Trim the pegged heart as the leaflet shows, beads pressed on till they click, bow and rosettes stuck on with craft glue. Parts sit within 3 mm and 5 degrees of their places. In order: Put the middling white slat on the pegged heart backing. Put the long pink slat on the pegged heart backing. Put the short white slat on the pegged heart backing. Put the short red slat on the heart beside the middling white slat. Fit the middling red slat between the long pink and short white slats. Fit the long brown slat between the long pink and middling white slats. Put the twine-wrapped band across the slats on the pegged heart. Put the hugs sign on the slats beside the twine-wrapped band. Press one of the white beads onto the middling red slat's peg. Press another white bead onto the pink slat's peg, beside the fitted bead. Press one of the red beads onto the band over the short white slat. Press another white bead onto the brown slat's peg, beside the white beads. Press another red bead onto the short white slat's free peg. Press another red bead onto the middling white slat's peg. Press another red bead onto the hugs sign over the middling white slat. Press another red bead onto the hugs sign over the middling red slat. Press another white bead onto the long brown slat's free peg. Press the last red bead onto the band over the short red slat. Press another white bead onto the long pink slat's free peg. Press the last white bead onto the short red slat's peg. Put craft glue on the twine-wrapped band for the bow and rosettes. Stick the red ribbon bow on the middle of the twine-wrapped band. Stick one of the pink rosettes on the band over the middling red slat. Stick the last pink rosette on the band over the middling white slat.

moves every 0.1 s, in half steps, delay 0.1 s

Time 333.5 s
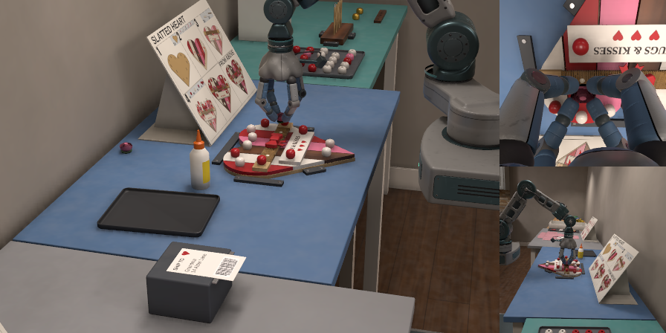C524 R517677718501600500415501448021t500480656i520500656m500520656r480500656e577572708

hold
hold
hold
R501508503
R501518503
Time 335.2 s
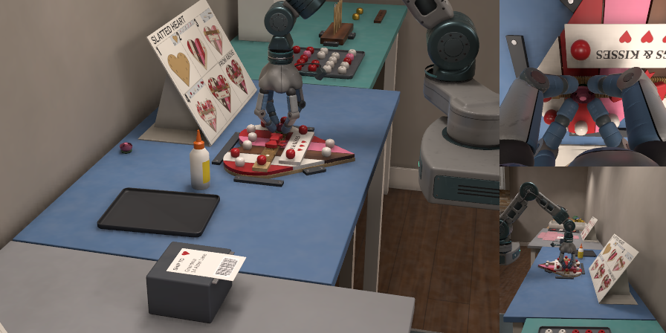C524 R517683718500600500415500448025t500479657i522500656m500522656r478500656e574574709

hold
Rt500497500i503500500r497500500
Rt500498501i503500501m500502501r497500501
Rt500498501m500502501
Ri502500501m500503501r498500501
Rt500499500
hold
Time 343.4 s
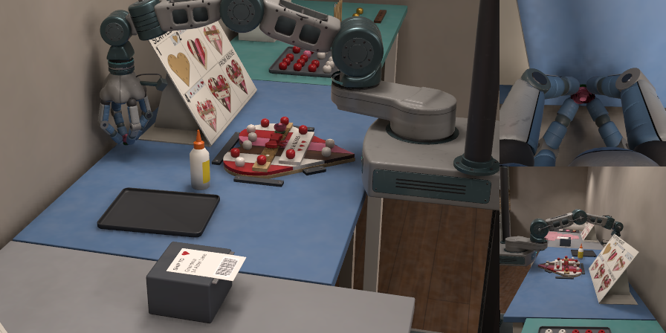C524 R427682704500600500415500448020t500481656i520500656m500520656r479500656e497606699

R602474433
R618486426
R623486429e594428490
R629488442e596440497
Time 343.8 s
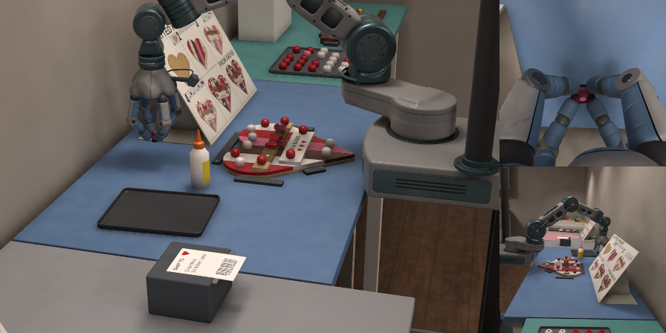C524 R448677691499600501415499448020t500481656i520500656m500520656r479500656e513587697

R633490454
R637494471
R639496482
R641498496
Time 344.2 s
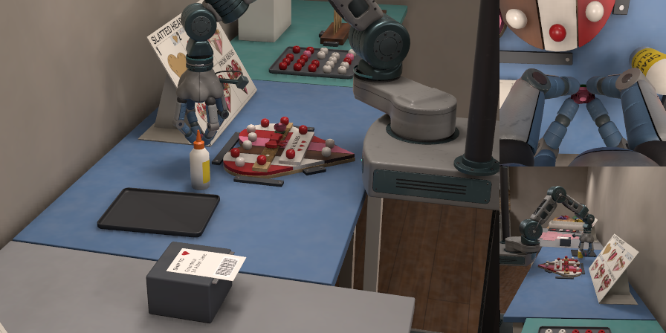C524 R476675682499600501415499448020t500481656i520500656m500520656r479500656e534574696

R638500506
R626502509
R605504507
R565514504
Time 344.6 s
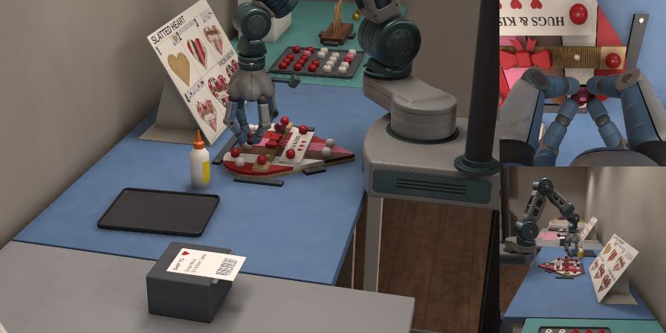C524 R503675683499600500415499448020t500481656i520500656m500520656r479500656e555566701

R528522500t500505498i491500496
R506518500
hold
hold
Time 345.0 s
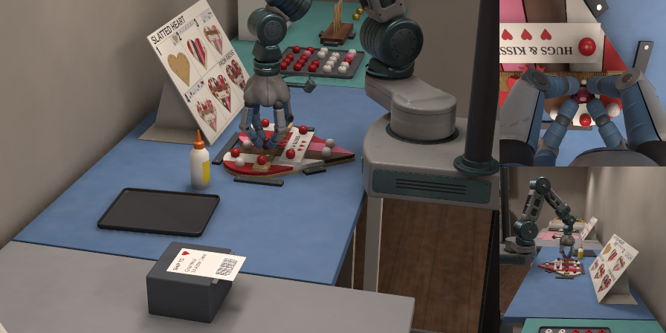C524 R509678683500600500415500448020t500481656i520500656m500520656r479500656e560565702

hold
hold
R501508498
R499516497
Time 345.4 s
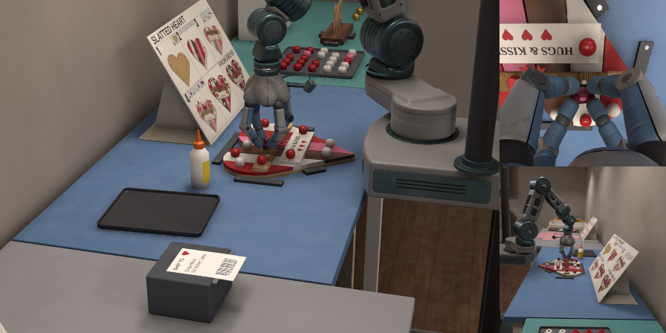C524 R509679683500600500415500448020t500481656i520500656m500520656r479500656e559565702

R499518497
R501516498
R501514498
R500510500
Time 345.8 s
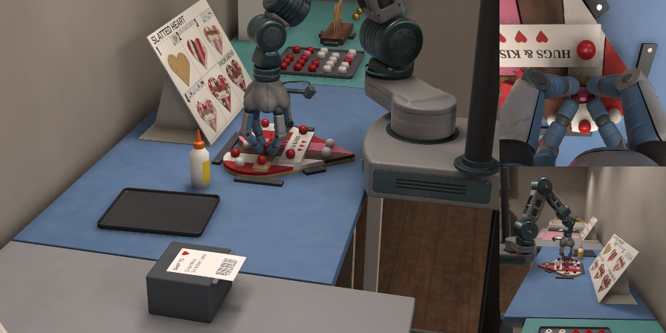C524 R509682683500600500415500448020t500481656i520500656m500520656r479500656e557566701

hold
hold
R500502500
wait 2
Rt500502499i495500498m500496498r505500498
Rt500500499i500500499m500501500r499500500
Rt500498500i502500500m500502500r498500500
Rt500496500i504500500m500504500r496500500
Rt500495500i505500500m500504500r496500500
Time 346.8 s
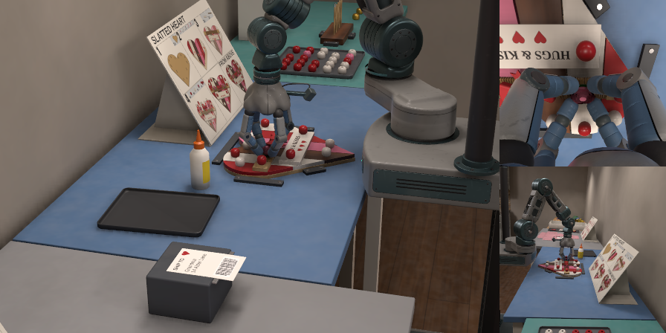C524 R509683683500600500415500448023t500480656i521500656m500522656r478500657e556566700

hold
Rt500497500
Rt500497501i502500501m500502501r498500501
Ri502500501m500502501r498500501
Rt500498501i502500501m500502501
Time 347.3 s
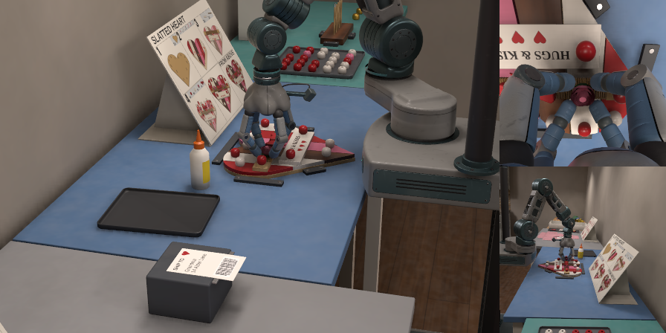C524 R509683683500600500415500448035t500473657i527500657m500527657r473500657e556566700

Rm500502501
Rr499500500
Rt500499500
R500498500i501500500
R500486500
R500470500t500494500i507500500m500507500r494500500
R502444501t500484500i516500500m500517500r484500500
R504422500
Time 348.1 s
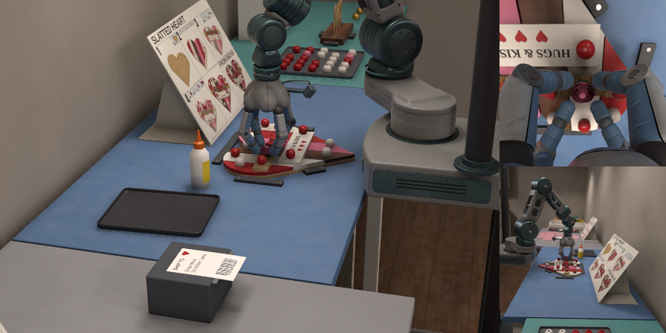C524 R509680683500600500415500448039t500471657i529500657m500529658r471500657e558565701

R512410498i511500500m500511500
R514412497r495500500
R514432497
R510458497
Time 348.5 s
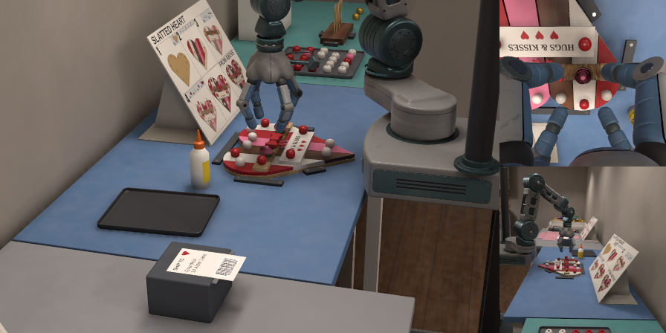C524 R511663683499600500415499448069t500456657i544500657m500544658r457500657e570562705

R503480499
hold
R500500500
hold
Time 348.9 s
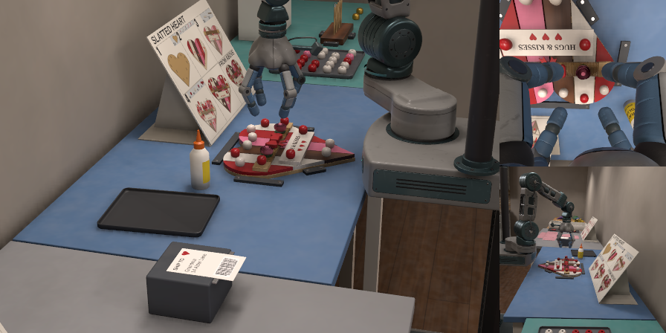C524 R512657682500600500415500448070t500456657i544500657m500544658r456500657e573562706

hold
hold
hold
hold
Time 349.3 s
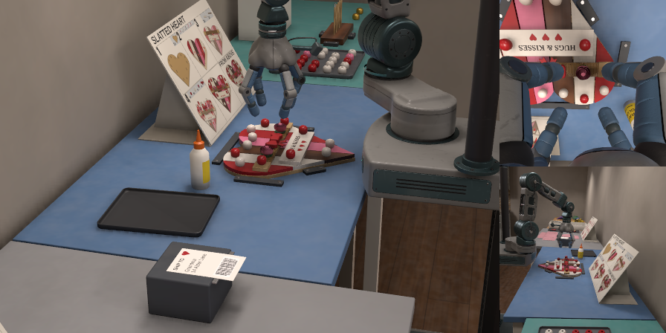C524 R512657682500600500415500448070t500456657i544500657m500544658r456500657e573562706

hold
hold
hold
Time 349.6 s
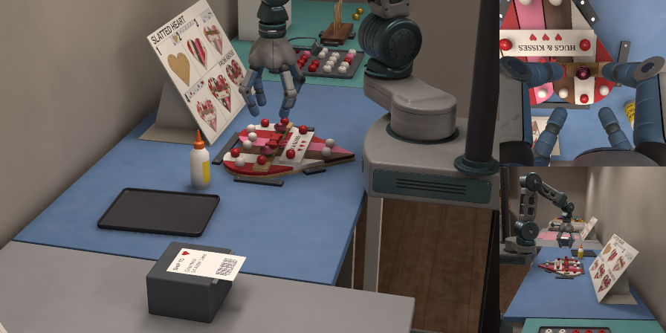C524 R512657682500600500415500448070t500456657i544500657m500544658r456500657e573562706

hold
hold
hold
hold
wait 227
done
